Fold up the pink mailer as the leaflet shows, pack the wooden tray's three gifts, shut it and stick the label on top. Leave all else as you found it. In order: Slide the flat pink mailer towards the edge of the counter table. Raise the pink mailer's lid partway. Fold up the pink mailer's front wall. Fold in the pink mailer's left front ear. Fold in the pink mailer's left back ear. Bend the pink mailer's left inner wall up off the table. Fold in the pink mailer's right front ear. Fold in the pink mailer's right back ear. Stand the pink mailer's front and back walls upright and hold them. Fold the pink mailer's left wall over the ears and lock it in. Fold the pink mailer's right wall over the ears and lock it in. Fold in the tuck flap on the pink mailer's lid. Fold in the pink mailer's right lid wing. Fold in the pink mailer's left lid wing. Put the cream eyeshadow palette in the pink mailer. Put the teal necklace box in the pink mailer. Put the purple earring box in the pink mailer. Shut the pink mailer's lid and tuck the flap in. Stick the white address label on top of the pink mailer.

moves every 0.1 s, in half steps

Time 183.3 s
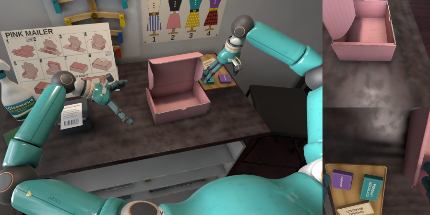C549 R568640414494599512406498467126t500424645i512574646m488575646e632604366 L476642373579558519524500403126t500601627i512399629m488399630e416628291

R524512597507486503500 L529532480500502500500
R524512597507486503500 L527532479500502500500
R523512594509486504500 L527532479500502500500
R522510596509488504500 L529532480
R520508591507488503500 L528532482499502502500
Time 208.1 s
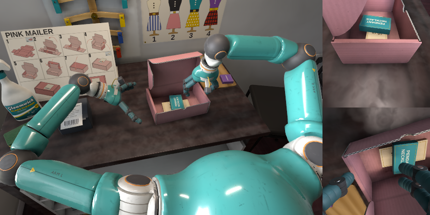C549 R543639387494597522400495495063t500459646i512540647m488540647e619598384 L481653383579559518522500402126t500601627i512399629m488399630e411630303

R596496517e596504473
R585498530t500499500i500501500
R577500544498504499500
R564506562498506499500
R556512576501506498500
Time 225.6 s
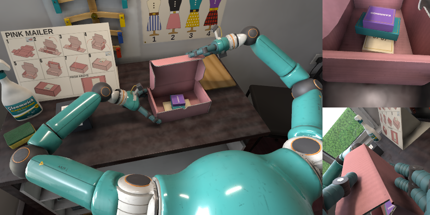C549 R534616412405526482501561579054t500464646i512534647m488535646e642633381 L497663387578559523528500404126t500582640i512414638m488418642e413635310

R508514464532490506500 Lm500532509
R507516466534490507500
R507518470534490507500
R507520470532490506500e519514487
R506524472532490506500e519514487
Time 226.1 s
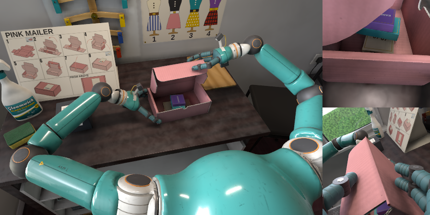C549 R536620403405526482491532594054t500464646i512534647m488535646e648637378 L497663387578559523528500404126t500582640i512414638m488418642e413635310

R505526469534490507500
R504526471534490507500 Lt500479507i500505503m500533509
R505528474532490506500
R504530482528492506500m500499501
R501530487526492505500
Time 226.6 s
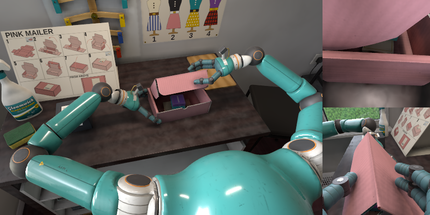C549 R537628396405526482482502598054t500464646i512534647m488535647e652643374 L497663387577559523529501404126t500582640i512413638m488418642e413635310

R500534491526492505500t500501499
R500538491528492506500 Lt500480507m500534509
R500540489531490505500
R500536489531492505500t500502500m500500499
R501524494521496503500t500503500
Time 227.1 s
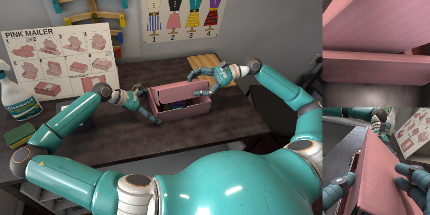C549 R537637393405526482475475594055t500463645i512534647m488535647e653651371 L497663387577559524529501404126t500582640i512413638m488418642e413635310

R500510500506498501500
Rt500504500
Lm500535509
hold
hold
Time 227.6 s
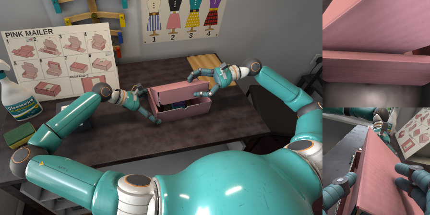C549 R538637393405526481474474593054t500464645i512534647m488535646e653652371 L497663387577559524529501404126t500582640i512413638m488418642e413635310

R501514498514496502500
R500526489528492506500
R501530487532492506500t500503500e506520487
R502524486527492503500
R500514485512498497500m500498501
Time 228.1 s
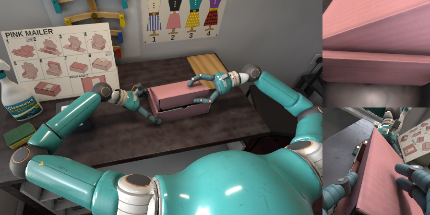C549 R538643389405527481470453583054t500465645i512534647m488537646e654656368 L497663387577559524529501404126t500582640i512413638m488418642e413635310

R499504487496504489500 Lt500481508i500505503m500536510
R499498488484508482500m500495500
R499494488477512479500
R499492487474512480500t500502500m500491499
R499490487474512480500m500490499 Lt500479508i500503502m500534509
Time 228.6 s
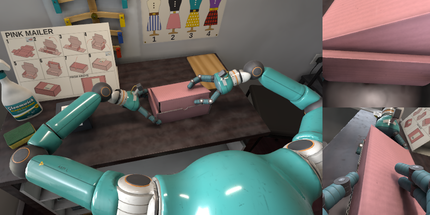C549 R538642387409538485472470591054t500466646i512534647m488540647e656646370 L497663387578559523528501404126t500584639i512414639m488420643e413635310

R499492488473512477500t500499500m500489499
R499492487473512477500t500498500m500489499 L499502502498498499500
R501494487474512480500m500490499
R500498489478512481500m500492499
R500514489485506489500
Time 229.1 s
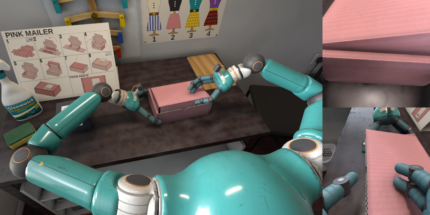C549 R538640383416553484480498598051t500465645i512534647m488532646e655636373 L497663387578559523528501404126t500584639i512414639m488420643e413635310

R500530491494502495500 Li500502501
R502534495m500497499
R502530496
R501518498m500499500
hold
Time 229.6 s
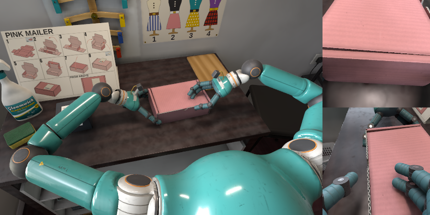C549 R538646382417553484481500598051t500465645i512534647m488531646e656638372 L497663387578559523528501404126t500584639i512414639m488420643e413635310

R500506500m500500501
Rm500501501
R500504500m500502501 Lt500484507i500501500m500525508
R500492500 Lt500495502m500508503
R501478503m500503501e498482504 Lt500501500i500499500m500499500
R507466519501500498500m500502500 Lt500502499i500498499m500498499
R516464533501500494500m500502500 L496498500t500503498i500496498m500497498
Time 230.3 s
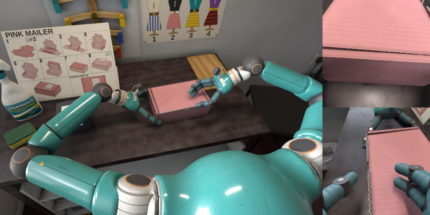C549 R539642383418554484481500598052t500465645i512534647m488533647e656635373 L497663387578559523528500404126t500587638i512413638m488417642e413636310

R525468551503500488500 L483486499t500503497i500495497m500497497
R532472565505500485500 L469472497t500507495i500495497m500490493
R536472571503500484500 L461454493t500506496i500497498m500491494
R538472572503500484500 L460440491
R538472572503500484500 L463430490i500499499
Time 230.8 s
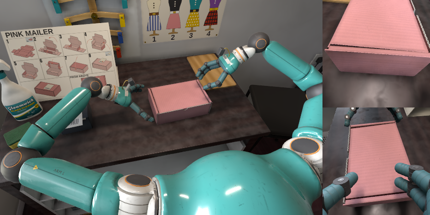C549 R548634400426565485480500598053t500465645i512534647m488534647e651629376 L489653385578559523529500404126t500593633i512408635m488409635e411630305

R534474566503500484500 L465430491
R521484540 L479456493m500499499
R505496513502500496500 L495486498
hold
hold
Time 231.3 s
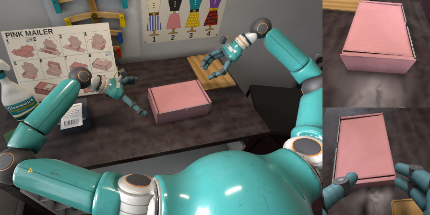C549 R553631409431571486480500598053t500465645i512534647m488534647e647626379 L484644384578559523529500404126t500593633i512407634m488407634e411626303

hold
hold
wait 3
B496501502
B486505509
L500500496 B473511518
